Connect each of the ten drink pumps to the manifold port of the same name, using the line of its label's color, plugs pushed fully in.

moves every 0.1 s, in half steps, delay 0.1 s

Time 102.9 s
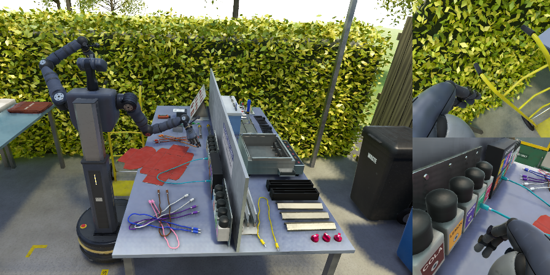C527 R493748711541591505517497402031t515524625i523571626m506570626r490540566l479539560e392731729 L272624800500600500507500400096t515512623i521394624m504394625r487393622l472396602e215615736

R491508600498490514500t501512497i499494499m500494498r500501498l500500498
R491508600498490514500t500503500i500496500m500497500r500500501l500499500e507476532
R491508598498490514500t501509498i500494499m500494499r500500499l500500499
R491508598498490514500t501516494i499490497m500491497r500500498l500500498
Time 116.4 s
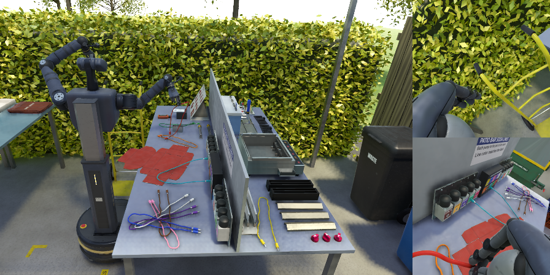C527 R450687764525597508532499405001t515536626i524550626m506552627r490543556l478542551e369691768 L272624800500600500507500400096t515512623i521394624m504394625r487393622l472396602e215615736

hold
hold
hold
hold
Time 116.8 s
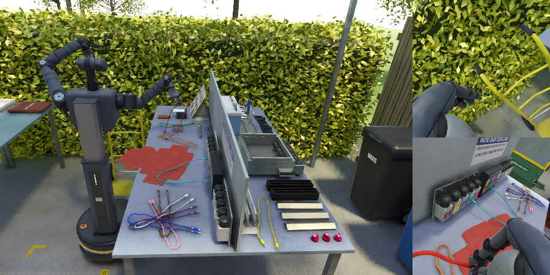C527 R450687764525597508532499405001t515536626i524550626m506552627r490543556l478542551e369691768 L272624800500600500507500400096t515512623i521394624m504394625r487393622l472396602e215615736

hold
hold
hold
hold
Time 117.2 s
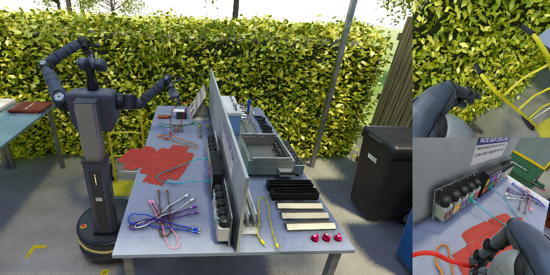C527 R450687764525597508532499405001t515536626i524550626m506552627r490543556l478542551e369691768 L272624800500600500507500400096t515512623i521394624m504394625r487393622l472396602e215615736

hold
hold
hold
hold
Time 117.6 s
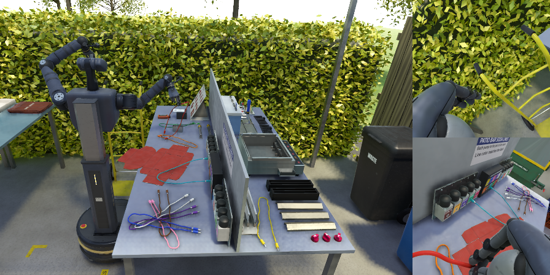C527 R450687764525597508532499405001t515536626i524550626m506552627r490543556l478542551e369691768 L272624800500600500507500400096t515512623i521394624m504394625r487393622l472396602e215615736

hold
hold
hold
hold
